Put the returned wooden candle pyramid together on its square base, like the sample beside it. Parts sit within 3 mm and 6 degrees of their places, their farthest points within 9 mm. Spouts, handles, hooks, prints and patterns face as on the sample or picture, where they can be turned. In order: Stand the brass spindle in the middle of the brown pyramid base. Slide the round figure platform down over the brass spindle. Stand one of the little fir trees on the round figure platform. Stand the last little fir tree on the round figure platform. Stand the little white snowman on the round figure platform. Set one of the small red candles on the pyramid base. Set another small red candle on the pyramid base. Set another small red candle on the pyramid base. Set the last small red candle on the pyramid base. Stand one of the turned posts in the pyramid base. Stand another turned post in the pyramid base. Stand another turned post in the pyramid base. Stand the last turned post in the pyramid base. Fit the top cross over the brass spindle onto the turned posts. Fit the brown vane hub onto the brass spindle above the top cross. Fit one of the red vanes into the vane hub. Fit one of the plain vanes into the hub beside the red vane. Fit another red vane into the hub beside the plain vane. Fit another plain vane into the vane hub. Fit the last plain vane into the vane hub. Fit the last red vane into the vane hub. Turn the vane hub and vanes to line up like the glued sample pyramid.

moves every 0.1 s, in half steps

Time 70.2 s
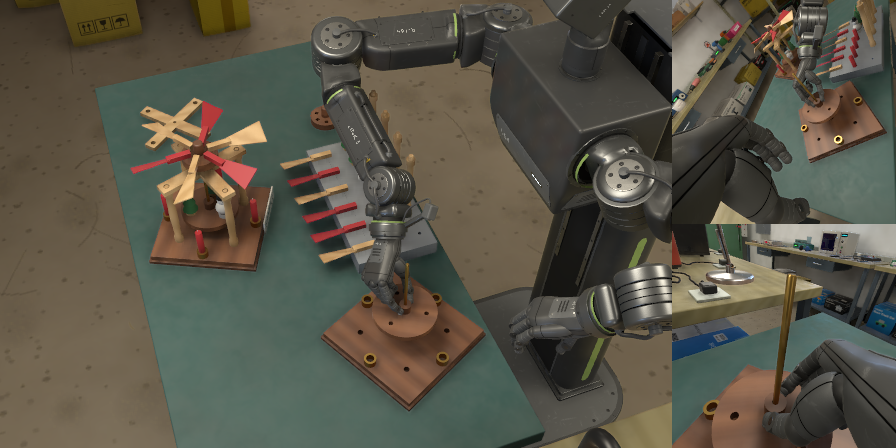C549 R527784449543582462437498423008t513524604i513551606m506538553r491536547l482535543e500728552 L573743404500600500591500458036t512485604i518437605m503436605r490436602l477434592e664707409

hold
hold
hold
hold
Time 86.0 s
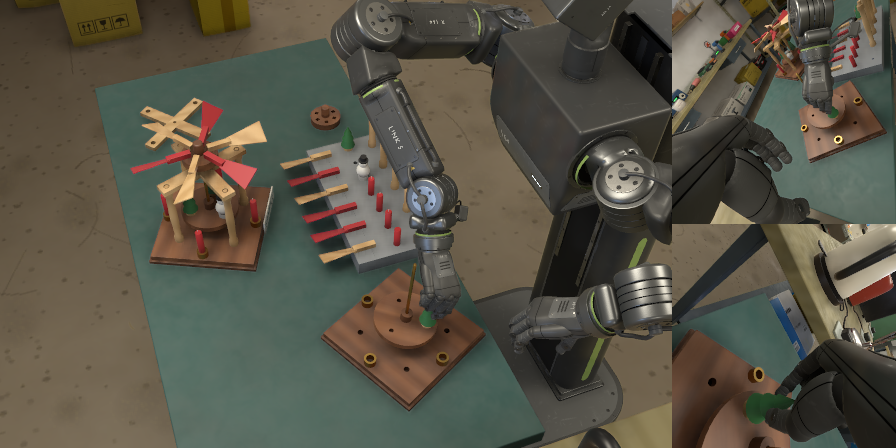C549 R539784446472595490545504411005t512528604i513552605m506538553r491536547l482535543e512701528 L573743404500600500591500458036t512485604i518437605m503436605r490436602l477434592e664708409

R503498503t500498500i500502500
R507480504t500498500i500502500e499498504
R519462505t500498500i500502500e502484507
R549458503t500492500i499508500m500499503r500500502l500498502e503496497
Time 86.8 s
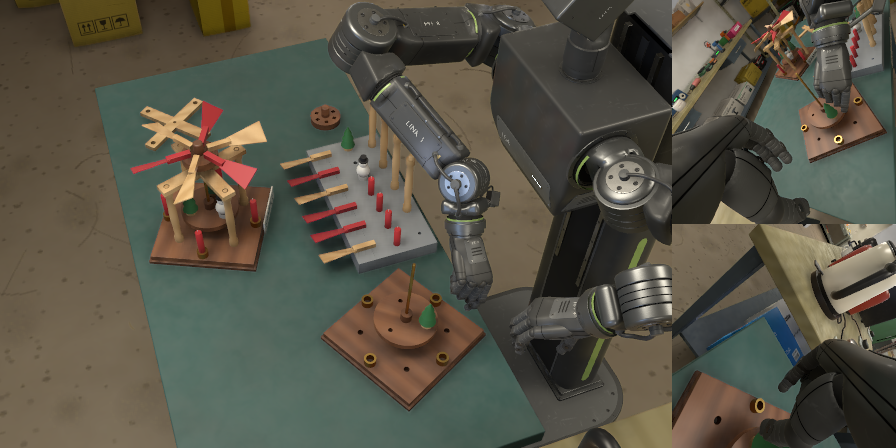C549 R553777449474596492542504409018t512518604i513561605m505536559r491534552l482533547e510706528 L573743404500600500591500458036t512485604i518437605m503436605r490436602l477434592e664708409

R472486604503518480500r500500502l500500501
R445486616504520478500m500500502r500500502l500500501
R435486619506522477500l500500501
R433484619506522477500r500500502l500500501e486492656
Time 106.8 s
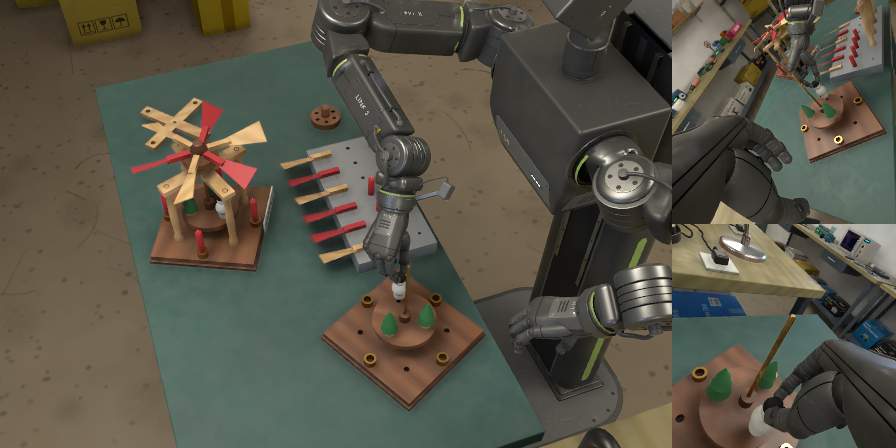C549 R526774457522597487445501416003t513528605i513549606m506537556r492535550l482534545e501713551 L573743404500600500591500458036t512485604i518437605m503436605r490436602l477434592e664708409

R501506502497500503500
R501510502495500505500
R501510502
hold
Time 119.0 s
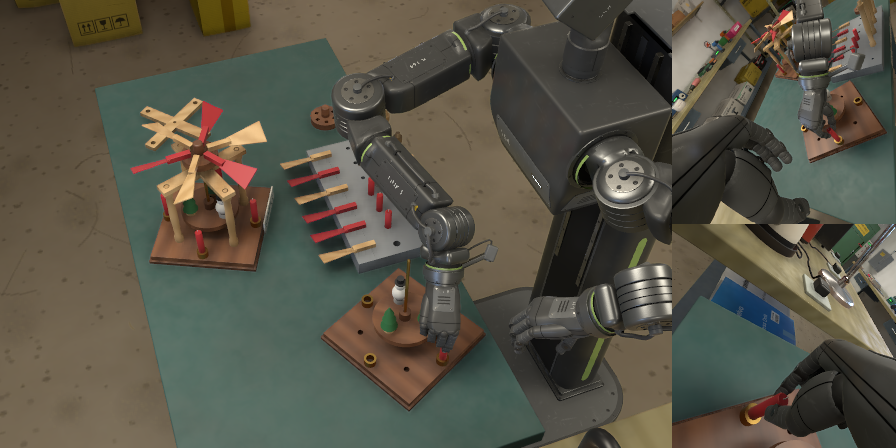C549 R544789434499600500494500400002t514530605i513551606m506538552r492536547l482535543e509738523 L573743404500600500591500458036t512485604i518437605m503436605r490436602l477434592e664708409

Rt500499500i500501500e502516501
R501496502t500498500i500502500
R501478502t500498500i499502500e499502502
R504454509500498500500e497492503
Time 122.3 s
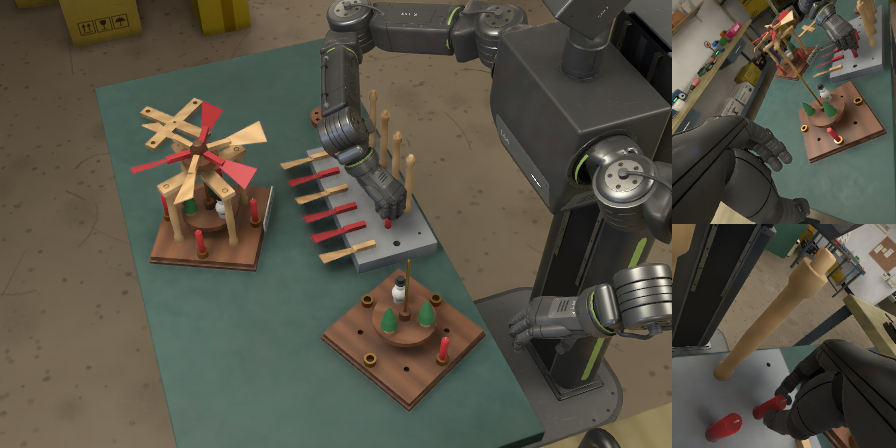C549 R524792508500600501583500445005t513527605i513552606m506537562r492534555l482533550e508744591 L573743404500600500591500458036t512485604i518437605m503436605r490436602l477434592e664708409

Rt500506500i501493500
Rt500503499i501496499
Rt500507497i501492497m500500499r500500499l500500499
Rt501510496i502489496m500500497r500500497l501500498
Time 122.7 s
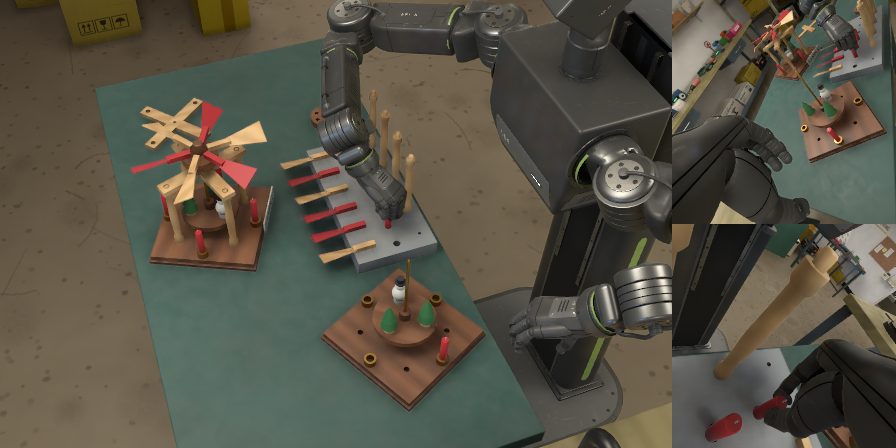C549 R524792508500600501583500445002t512528605i513549606m506537561r492534555l482533549e508744591 L573743404500600500591500458036t512485604i518437605m503436605r490436602l477434592e664708409

Ri501490496
R501496502t501512497i501489497m500500497l501501498
R501480502t501511497m500500497r500500498l501500498
R501462502r500500498l500500498
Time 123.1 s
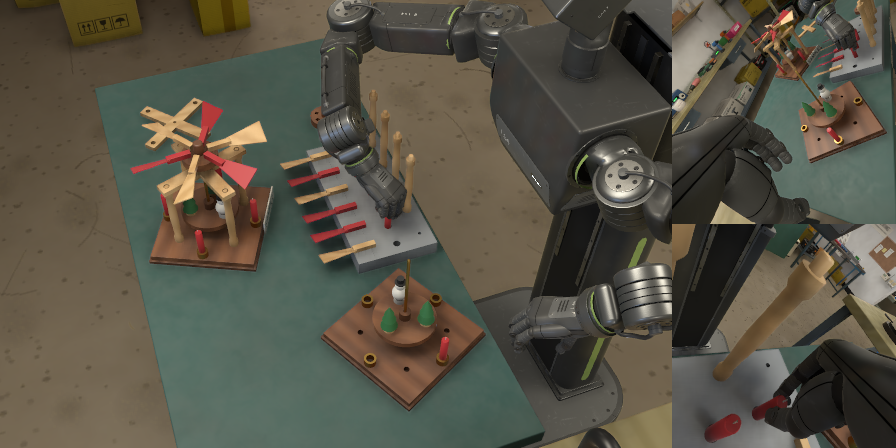C549 R524791508500600500583500445002t512529605i513549606m506537557r492534552l483533547e508744592 L573743404500600500591500458036t512485604i518437605m503436605r490436602l477434592e664708409

R498444499
R494436492i502489496m500500497r500500498l500500498e489460489
R473444470500504500500e480454472
R451460444500508500500e474466443
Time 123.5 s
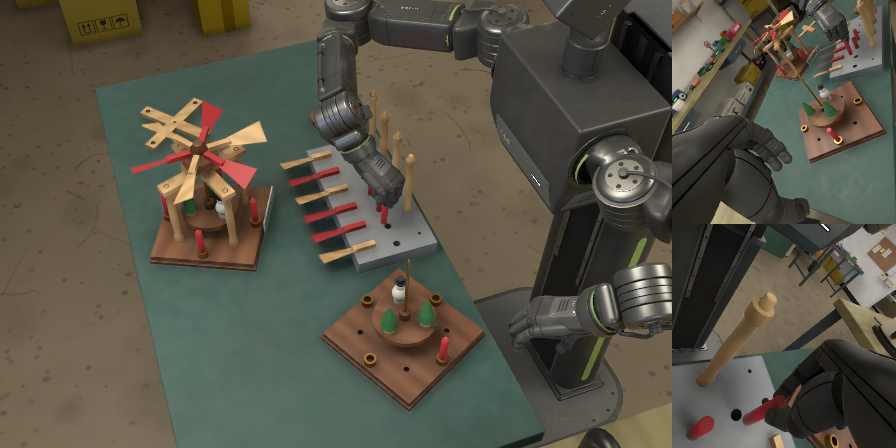C549 R521781505500600500583500444002t512529605i513549606m506537555r492534550l482533545e506738590 L573743404500600500591500458036t512485604i518437605m503436605r490436602l477434592e664708409

R437474419500510500500t502511497m500500498r500501498l500501499e470474424
R434482404500510500500e471474407
R441486393499512502500e475472400
R454490386499512502500e481484392
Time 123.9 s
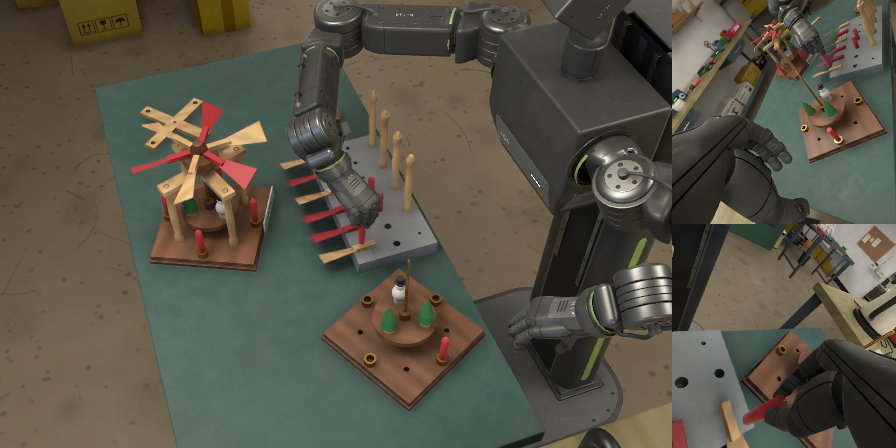C549 R510778488501600501579500439002t513528605i513549606m506537553r492534548l482534544e501733575 L573743404500600500591500458036t512485604i518437605m503436605r490436602l477434592e664708409

R467494382499512502500e488494387
R476498378499512502500m500501500r499501499l500501499e496494383
R481500377498512501500
R485500376498512501500
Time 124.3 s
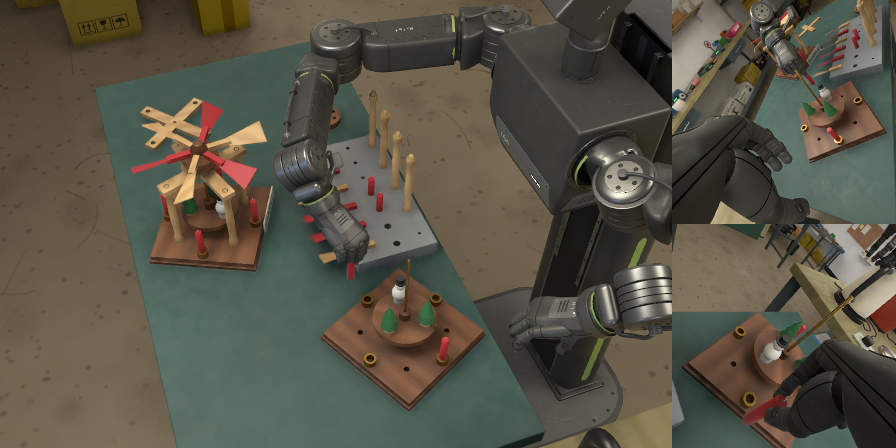C549 R505777469501600502575500434002t513528605i513549606m506538553r491535547l482535543e499732554 L573743404500600500591500458036t512485604i518437605m503436605r490436602l477434592e664708409

R490498375498512501500
R497500377499512502500
R517500380499512502500e539496384
R538502388499512502500e544494398
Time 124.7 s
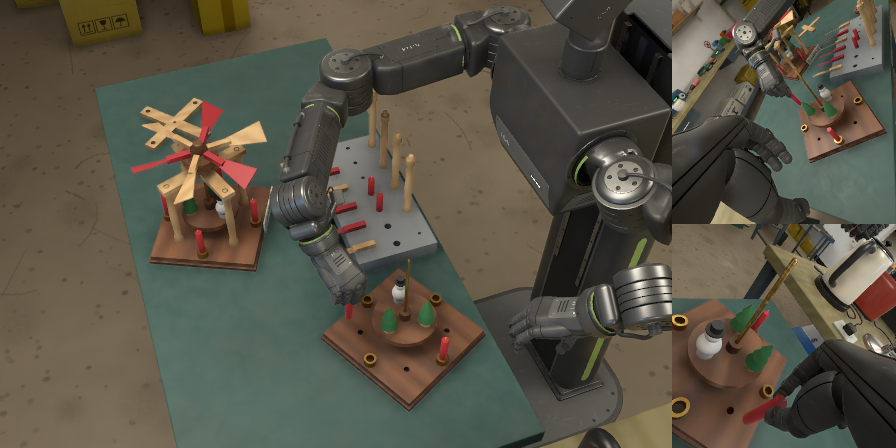C549 R505777448501600502571501429002t513528605i513549606m506538553r491535547l482535543e504732533 L573743404500600500591500458036t512485604i518437605m503436605r490436602l477434592e664708409

R549508408497510503500
R549518430497508503500
R535530460498506501500
R520536480
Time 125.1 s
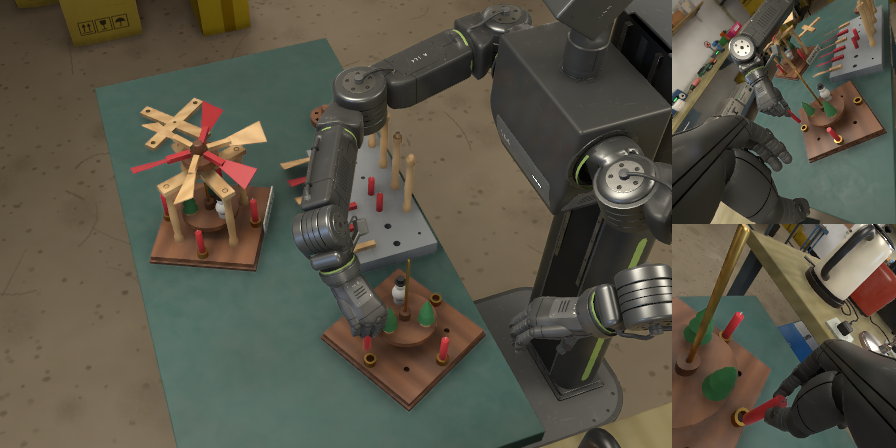C549 R513781433500600501567501425002t513528605i513549606m506538553r491535547l482535543e510733521 L573743404500600500591500458036t512485604i518437605m503436605r490436602l477434592e664707409

R510528494
R504514499
hold
hold
hold
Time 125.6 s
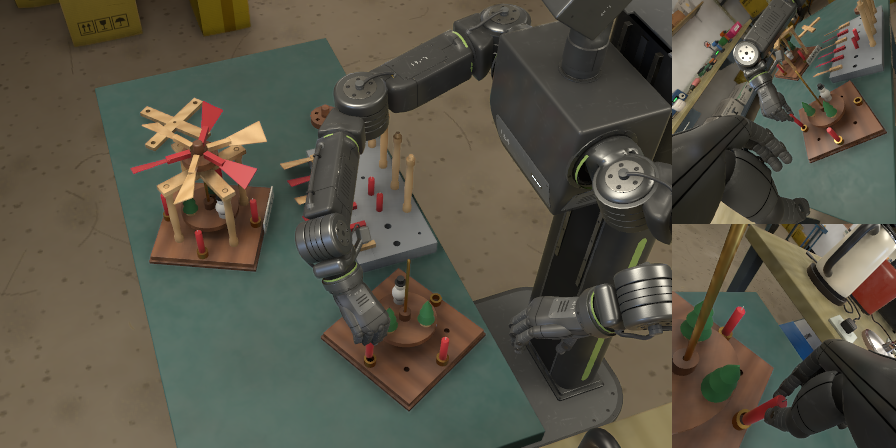C549 R513784433500600501566501425002t513528605i513549606m506538553r491535547l482535543e511735520 L573743404500600500591500458036t512485604i518437605m503436605r490436602l477434592e664707409

R501504504496500499500
R501510504495500497500
hold
hold
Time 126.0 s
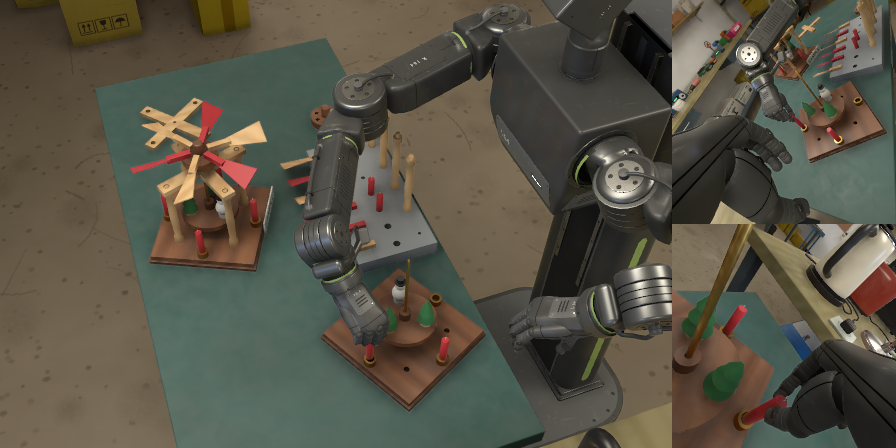C549 R513785433501600499566498425002t513528605i513549606m506538553r491535547l482535543e510737521 L573743404500600500591500458036t512485604i518437605m503436605r490436602l477434592e664707409

hold
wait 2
R501500502498500499500
hold
hold
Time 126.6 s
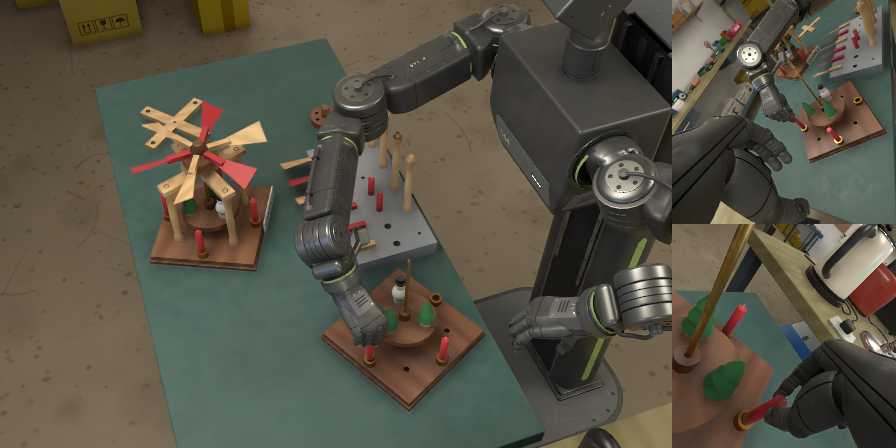C549 R513785433502600498566497425002t513528605i513549606m506538553r491535547l482535543e510737521 L573743404500600500591500458036t512485604i518437605m503436605r490436602l477434592e664707409

hold
R503500503
R503504503t503511496r500501500
R501506502
R501508502
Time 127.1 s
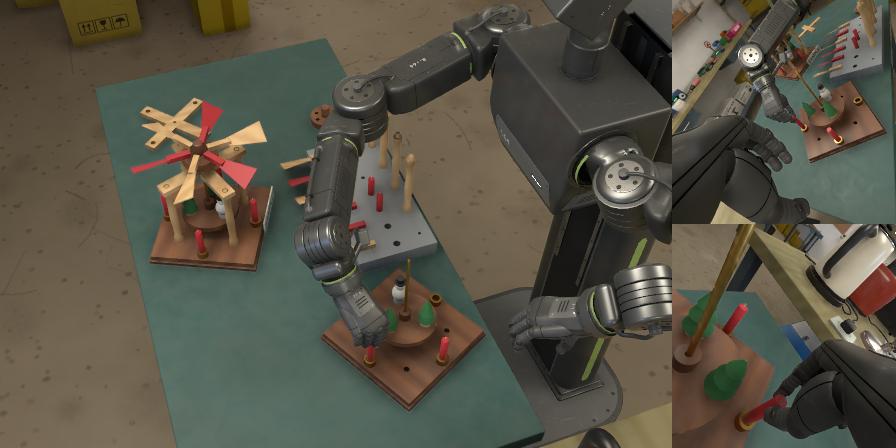C549 R513786433502600498566497425002t514529605i513549606m506538553r491536547l482535543e510738521 L573743404500600500591500458036t512485604i518437605m503436605r490436602l477434592e664707409

hold
hold
hold
R501506502501500498500t501513496i502487495
R499512502t501517494i503483493
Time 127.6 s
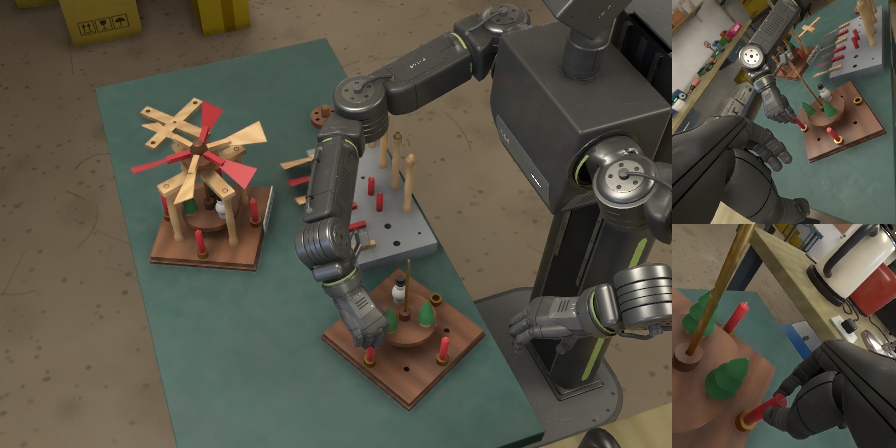C549 R513787433502600498566497425002t514529604i513549606m506538553r491536547l482535543e510738521 L573743404500600500591500458036t512485604i518437605m503436605r490436602l477434592e664707409

R499516502t501518494i503482493
R499516502501500498500
Rt502518494
R501508502
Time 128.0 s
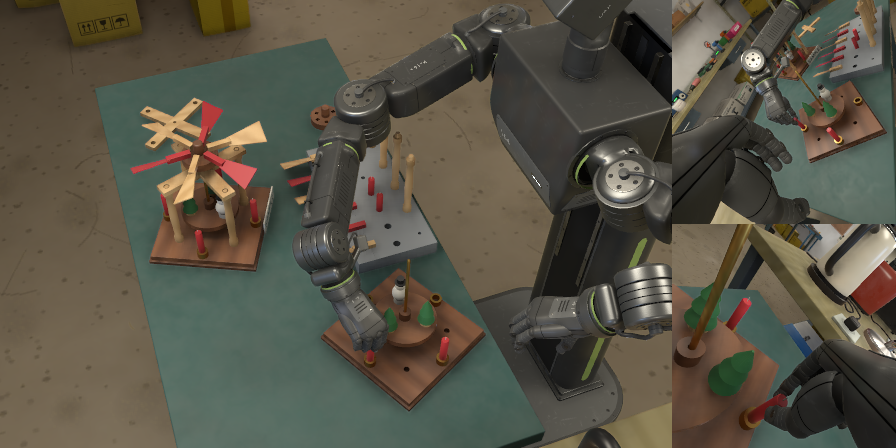C549 R513789433503600498566496425002t513529605i513549606m506538553r491536547l482535543e511740521 L573743404500600500591500458036t512485604i518437605m503436605r490436602l477434592e664707409

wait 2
R501502502
Rt501513496i502486495
R501500502t501505499i501495499
R499498502t500499500i500501500
Rt500499500i500501500
R501496502t500498500i500502500
R501478504t500498500i500502500
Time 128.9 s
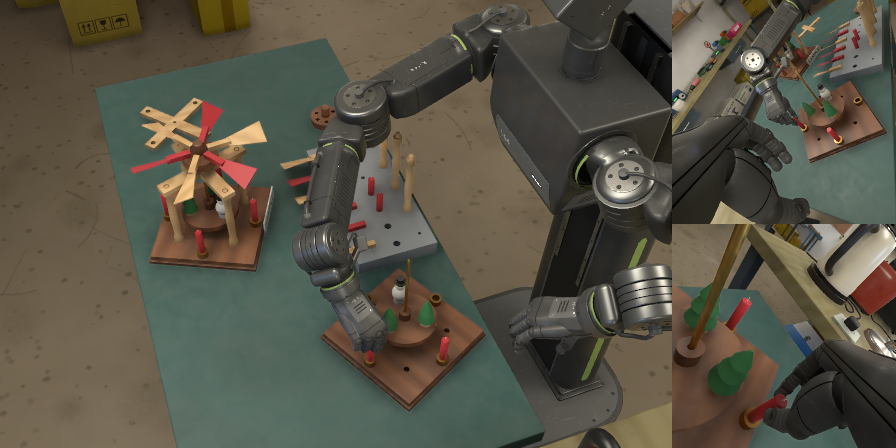C549 R513789432504600499566497425005t513527605i513551606m506538553r491536547l482535543e511740520 L573743404500600500591500458036t512485604i518437605m503436605r490436602l477434592e664707409

R499456510
R502436532500498500500t500494499i499507499m500499502r500500501l500500501
R503426559500494500500t500494500i500507499m500500503r500497503l500499503
R506424586500492500500m500499506r500498505l501498504
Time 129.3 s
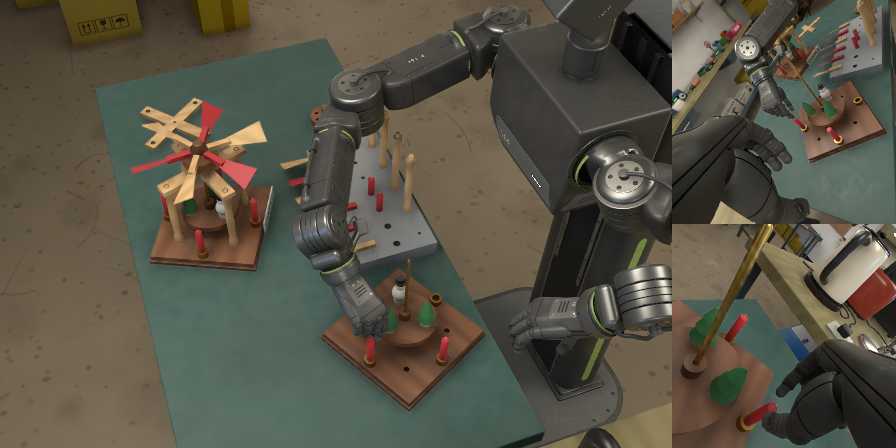C549 R513780437503600499567497426012t513522604i513556606m506537555r491535548l482535544e508735526 L573743404500600500591500458036t512485604i518437605m503436605r490436602l477434592e664707409

R508426603499490502500i500502500m500500503r500499503l501499504e458458596
R511438617500490500500m499500505r500500502l500500503
R510454625502488501500m499499504r500500502l500500502
R511476629502488501500m500500502
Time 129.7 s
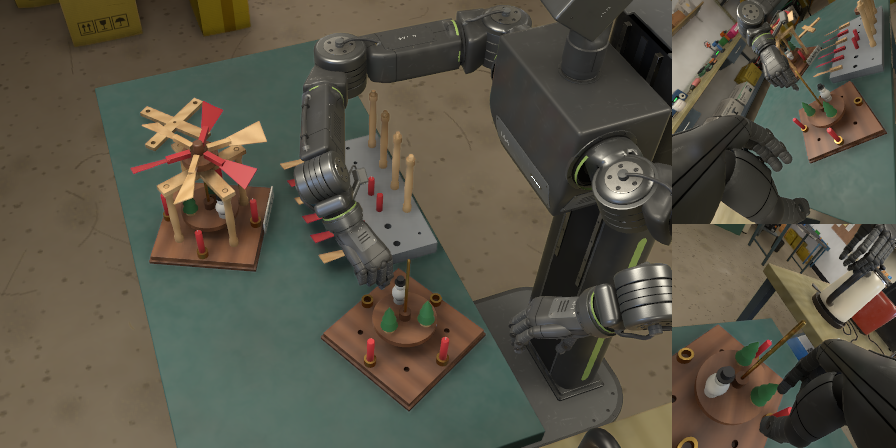C549 R515769455502600498571497430015t513520605i513559606m505537560r491534552l482533548e501730544 L573743404500600500591500458036t512485604i518437605m503436605r490436602l477434592e664708409

R511496631502488501500m500500502r500500502l500500501e486498614
R511518631502488501500r500500502l500500501
R511532631502488501500
R511540629502488501500
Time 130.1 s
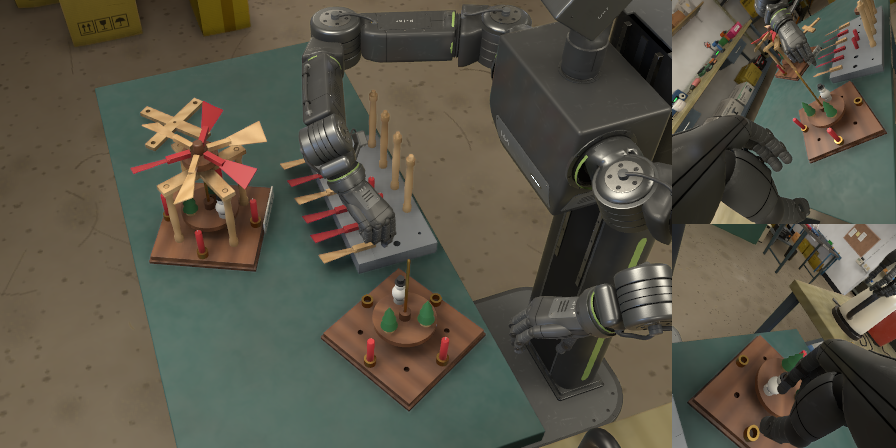C549 R516771477501600498576498435015t513520605i513559606m505537562r491534555l482533549e499731565 L573743404500600500591500458036t512485604i518437605m503436605r490436602l477434592e664708409

R512542627502490501500r500500501
R512542627502490499500e526516612
R512544627502490501500
R510544627502488501500
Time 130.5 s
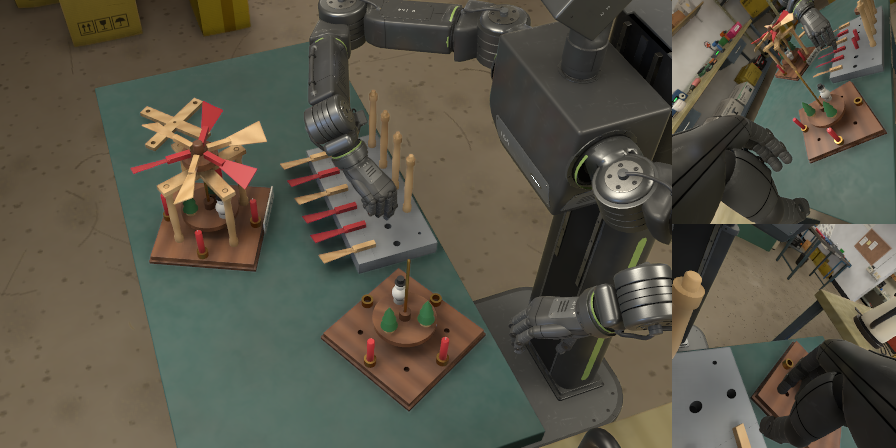C549 R518778499500600499580499440015t513520605i513559606m505537562r492534556l482533550e503734585 L573743404500600500591500458036t512485604i518437605m503436605r490436602l477434592e664708409

R511540621502488501500
R509532600
R507524574502494501500
R505516545
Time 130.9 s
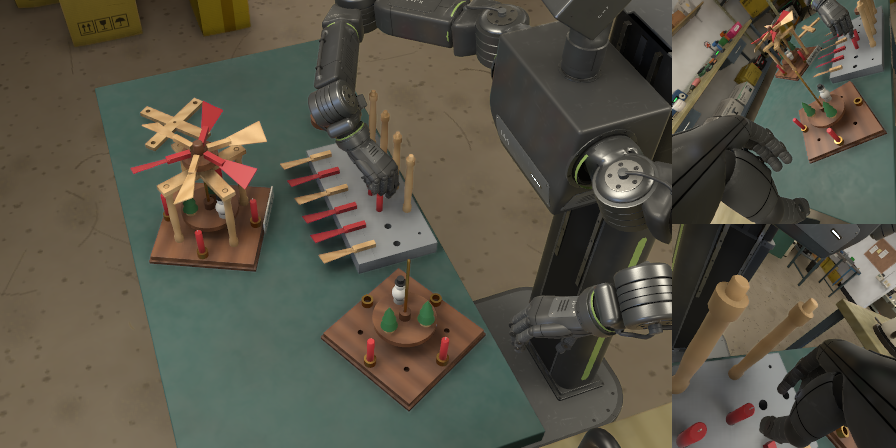C549 R520784517500600499583499444015t513520605i513559606m505537562r492534556l482533550e511736600 L573743405500600500591500458036t512485604i518437605m503436605r490436602l477434592e664708409

hold
hold
hold
hold
R502516501502498501500
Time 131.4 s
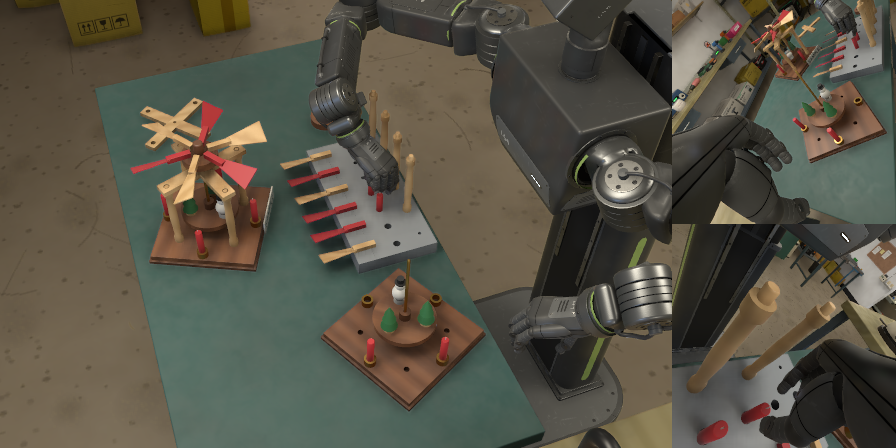C549 R520785519500600499583500445015t513520605i513559606m505537562r492534556l482533550e512737602 L573743404500600500591500458036t512485604i518437605m503436605r490436602l477434592e664708409

R502530501t500504500i500496500
R502540501t500507500i500494500
R502538501i500494500e499510496
R502526501t499506500i500493500e499502498
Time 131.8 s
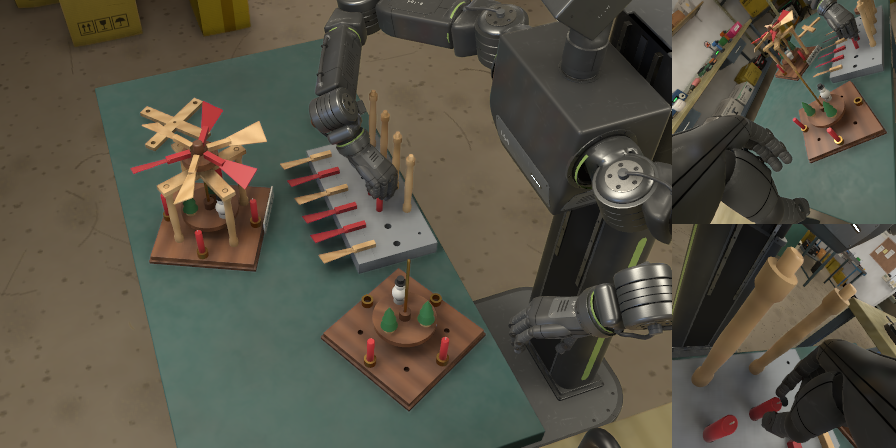C549 R520791519500600500584500445008t513525605i513554606m505537562r492534556l482533550e512739601 L573743404500600500591500458036t512485604i518437605m503436605r490436602l477434592e664708409

R501512502t499506500i500493500
Rt500506500i501493500
Rt501503499i501496499
Rt501507497i502492497m500500499r500500499l501500499
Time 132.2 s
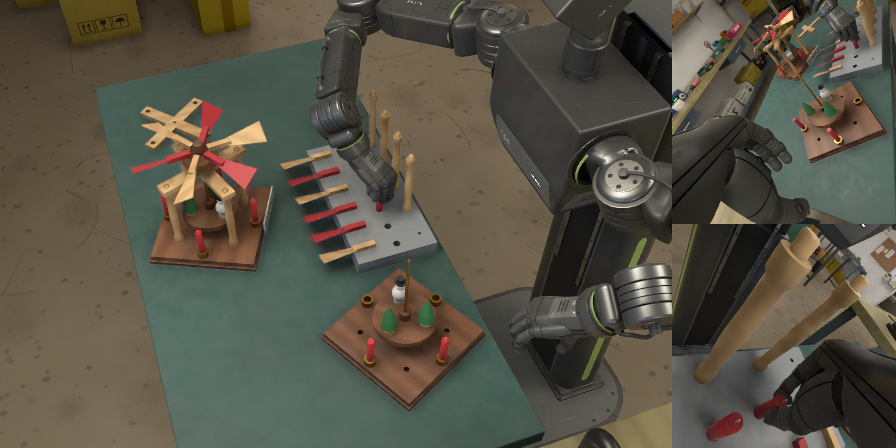C549 R520792519500600500584500445003t512528606i513550607m505537562r492534556l482533550e512739601 L573743404500600500591500458036t512485604i518437605m503436605r490436602l477434592e664708409

Rt501510496i502489496m500500497r500500497l501500498
Ri501490496
R502496501t501512497i501489497m500500497l501500498
R502480501t501511497i501489496m500500497r500500498l500500498
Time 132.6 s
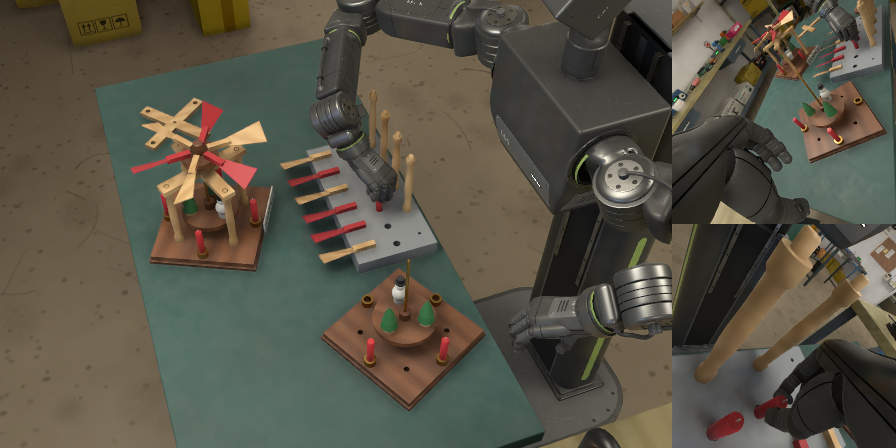C549 R520792519500600500584500445002t513528605i513549606m505537559r492534553l482533547e512739601 L573743404500600500591500458036t512485604i518437605m503436605r490436602l477434592e664708409

R502460501r500500498
R502442499
R504434491m500500497r500500498l500500498
R518438463
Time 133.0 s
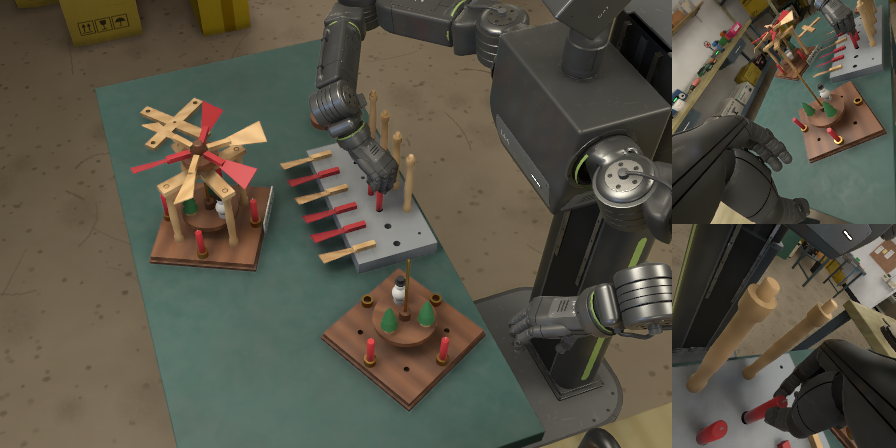C549 R520784518500600500584500445002t512529605i513549606m505537557r492533551l482533546e511736601 L573743404500600500591500458036t512485604i518437605m503436605r490436602l477434592e664708409

R530446433
R542454410m500500498r500501498l500501498e456480416
R548458397
R551466392
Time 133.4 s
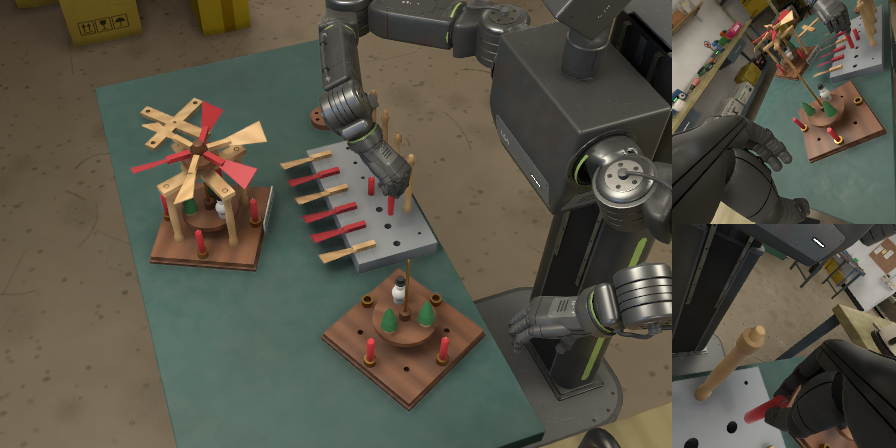C549 R525776507499600501584501445002t512529605i513549606m505537554r492534549l482534544e505732588 L573743404500600500591500458036t512485604i518437605m503436605r490436602l477434592e664708409

R552476388
R553490386t502511497m500501499r500501499l500501500
R553502386e483498376
R553516386e493496372
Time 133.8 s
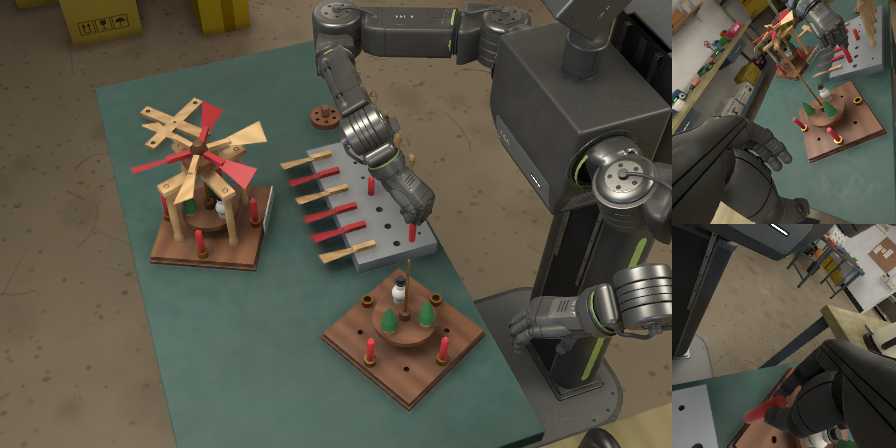C549 R535773485500600501584501445002t513528605i513549606m505538553r492535548l482535543e500731567 L573743404500600500591500458036t512485604i518437605m503436605r490436602l477434592e664708409

R550526389498502499500
R543534408
R533538428
R521544458
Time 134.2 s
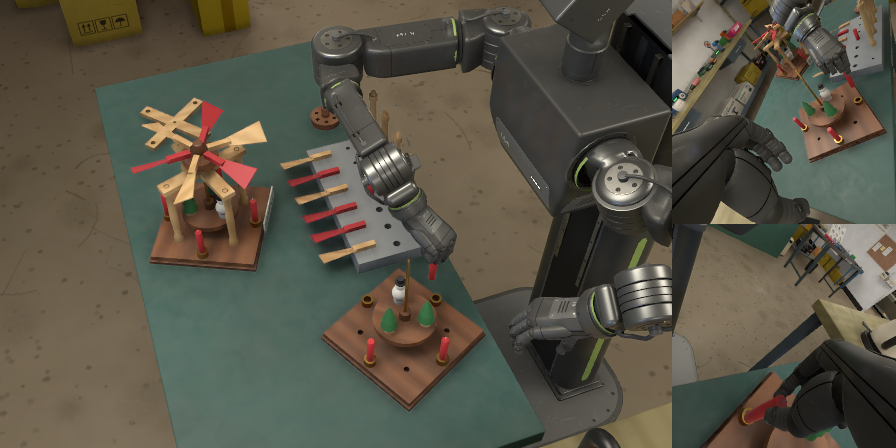C549 R542778467500600502583501445003t513528605i513549606m505538553r492535547l481535543e500733548 L573743404500600500591500458036t512485604i518437605m503436605r490436602l477434592e664709409

R512542478
R504530493
hold
hold
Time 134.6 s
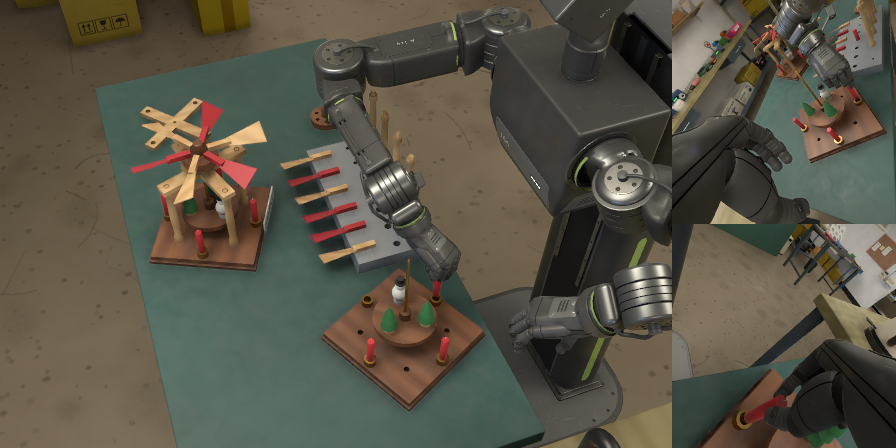C549 R544784464500600501583500445003t513528605i513549606m505538553r492535547l481535543e501736545 L573743404500600500591500458036t512485604i518437605m503436605r490436602l477434592e664709409

hold
hold
R503506503501500502500
R504512501503500503500
hold
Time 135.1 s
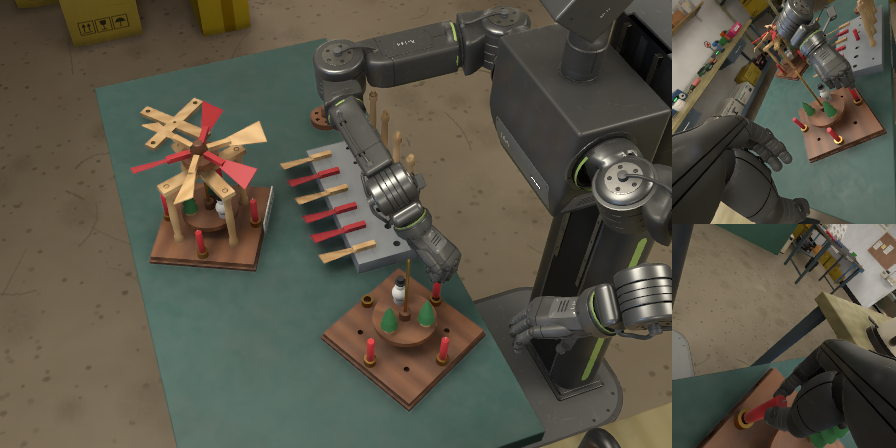C549 R544784464500600501583501445003t513528605i513549606m505538553r492535547l481535543e501736545 L573743404500600500591500458036t512485604i518437605m503436605r490436602l477434592e664709409

hold
hold
R501500504
hold
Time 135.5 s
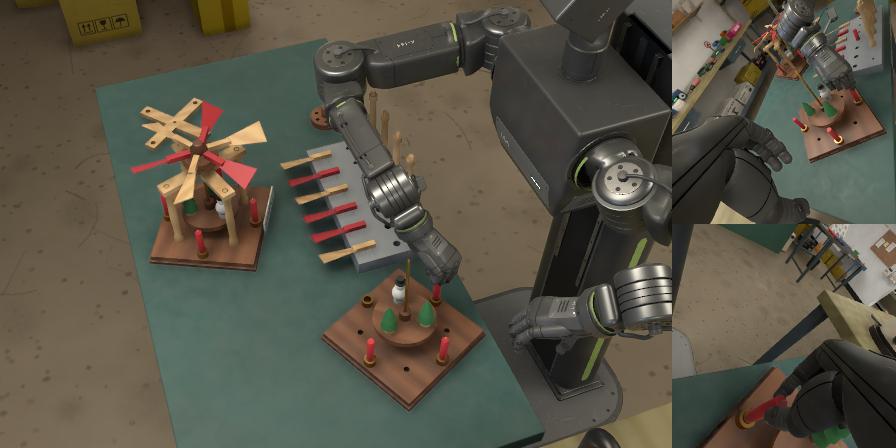C549 R544785464499600502583502445003t513528605i513549606m505538553r492535547l481535543e501736544 L573743404500600500591500458036t512485604i518437605m503436605r490436602l477434592e664709409

hold
R501502502
R501506502
R501508502
R501508502
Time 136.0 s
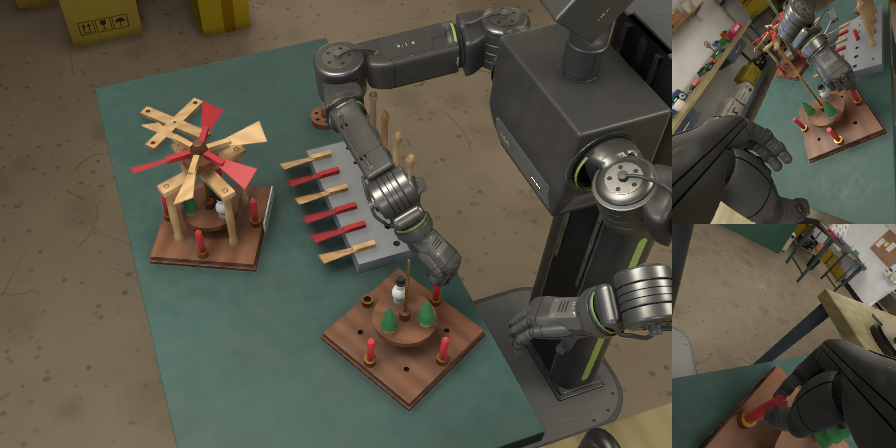C549 R544786464499600502583502445003t513528605i513549606m505538553r492535547l481535543e501737544 L573743404500600500591500458036t512485604i518437605m503436605r490436602l477434592e664709409

hold
hold
hold
R501506502t502514495i502488496r500501499
R501512502502498501500t503518493i503484494
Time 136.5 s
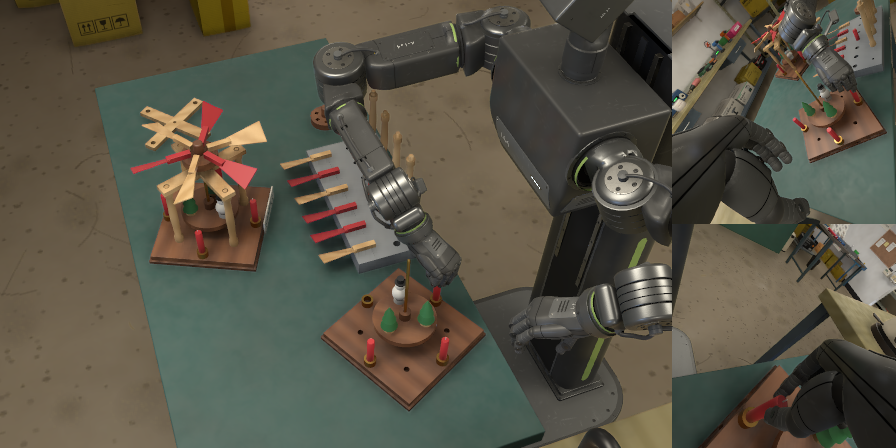C549 R544787464499600502583502445002t513528605i513549606m505538553r492535547l481535543e501737544 L573743404500600500591500458036t512485604i518437605m503436605r490436602l477434592e664709409

R499518502t502519493i503483493
R499518502504500501500
Ri503482493
R501508502
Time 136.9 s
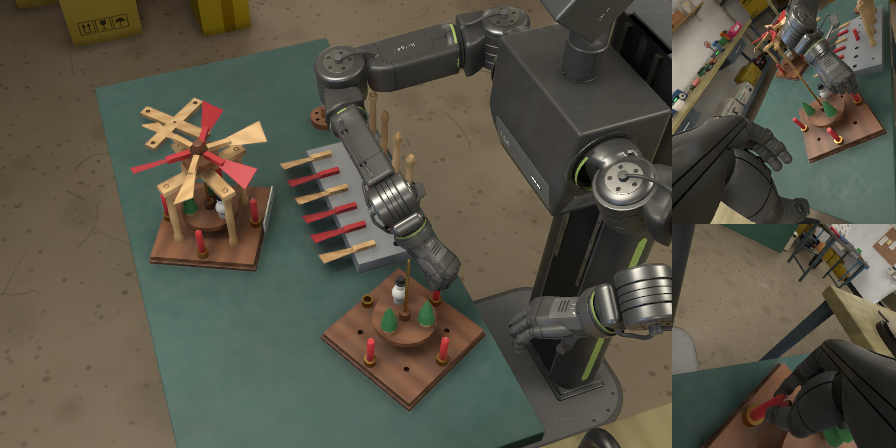C549 R544790464499600504584503445001t513530605i513549606m505538553r492536547l481535543e502739543 L573743404500600500591500458036t512485604i518437605m503436605r490436602l477434592e664708409

R501506502
hold
hold
R501504502
R501502502t501513495i500485494
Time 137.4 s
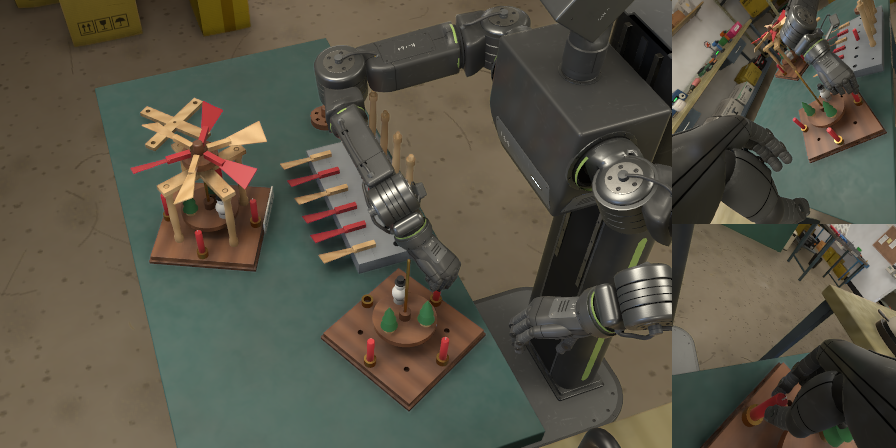C549 R544790464499600504583503445001t514530605i516549606m505538553r492536547l481535543e502738543 L573743404500600500591500458036t512485604i518437605m503436605r490436602l477434592e664709409

R501500502t501505499i500495499
Rt500499500i501500500
Ri501502500
R501496502t500499500i501502500
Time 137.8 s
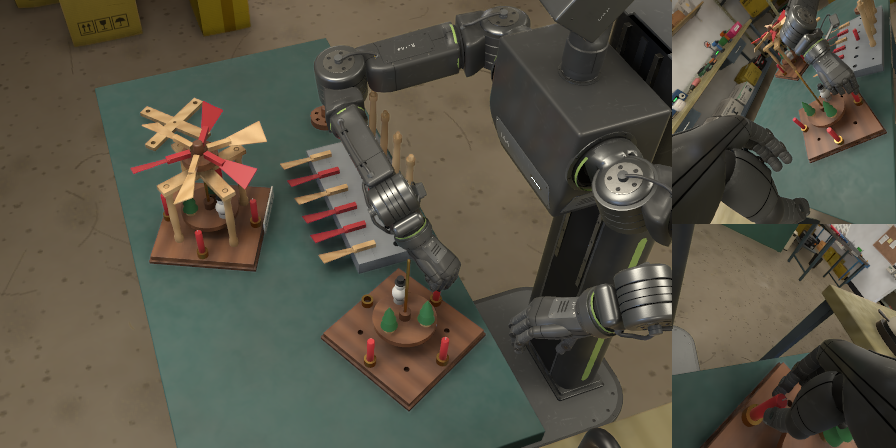C549 R544790464499600504583504445004t513527605i515551606m505538553r492536547l481535543e502738543 L573743404500600500591500458036t512485604i518437605m503436605r490436602l477434592e664709409

R501480502t500498500i500502500e500486500
R499458504i500502500e498472501
R479438515t500493499i499507499m500499503r500500501l500500501e493462519
R459430529498500499500m500500505r500498505l501498504
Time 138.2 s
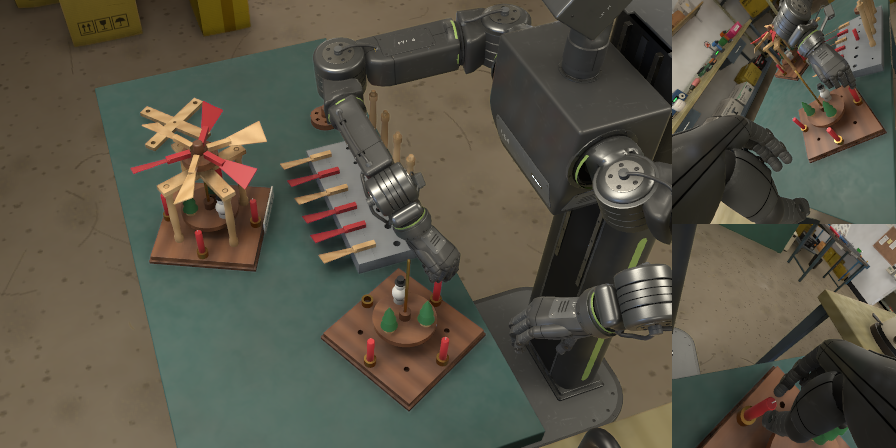C549 R542782465498600504583504445010t513523604i515555606m505538554r492536547l481535543e501735544 L573743404500600500591500458036t512485604i518437605m503436605r490436602l477434592e664707409

R434426545i498505500m500500505r500499504l500499503
R423430558t499498500i498502500m500500505l501498504
R417438571m500499504r500498503l500500503
R420448584498500499500m500499503r500498503e497468588 Le498498499
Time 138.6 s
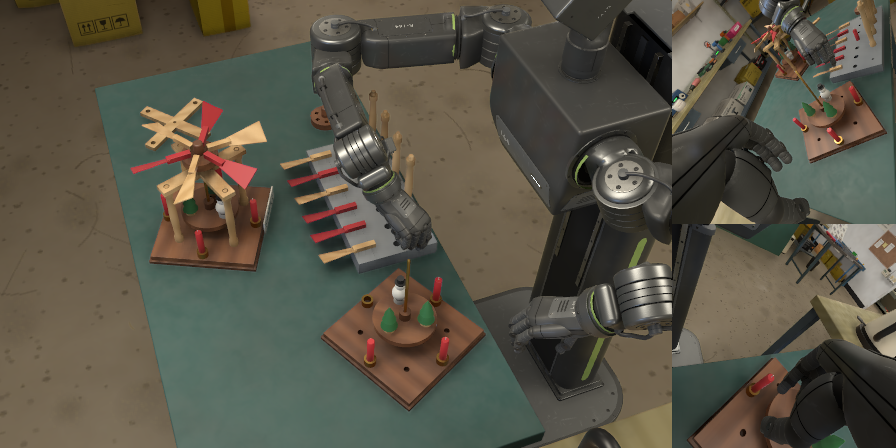C549 R529771475499600503583503445015t513520604i513559606m505537560r492534552l482533548e499730556 L573743404500600500591500458036t512485604i518437605m503436605r490436602l477434592e664708409

R429466597m500499503l500500501e503468600
R438480610r500500502l500500501e510464610
R446492618m500500501r500501502l501499501e518472612
R449496621501500498500e526472612
